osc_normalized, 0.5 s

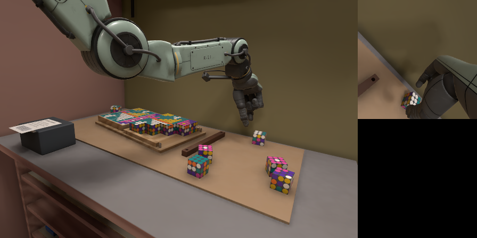R 691 -437 95, -3 -26 -96, 96 -28 5, 30, tips 19 22 149, 20 89 150, 8 52 89, -13 49 80. Base. Camera -70 -377 296, 93 23 -28, 25 -97 4

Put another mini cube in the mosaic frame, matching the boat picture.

[0.034, -0.256, -0.141, -0.094, 0.113, 0.064, 0.49, 0.000, 0.000, 0.000, 0.000, 0.000, 0.000, 0.000, 0.000, 0.000, 0.000, 0.000, 0.000, 0.000, 0.000, 0.000]
